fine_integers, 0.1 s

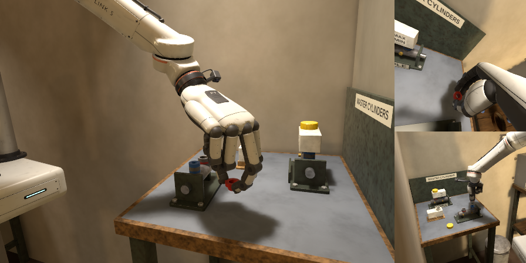R 609 286 74, 1 0 -100, 96 -28 1, 23, tips 21 44 176, 33 88 178, 9 88 178, -14 59 82, -31 59 74. Base. Camera 795 -132 277, -52 83 -22, 85 52 -6
60900,28605,7421,25138,18767,89,2274,2092,4375,17637,3339,8791,17797,932,8765,17843,-1384,5921,8246,-3072,5865,7443,0,0,0

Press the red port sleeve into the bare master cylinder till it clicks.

57388,31273,10412,23944,20323,-73,811,2195,4890,17470,3296,8550,17725,923,8472,17749,-1476,5993,8157,-2993,5818,7464,-5,-4,-1
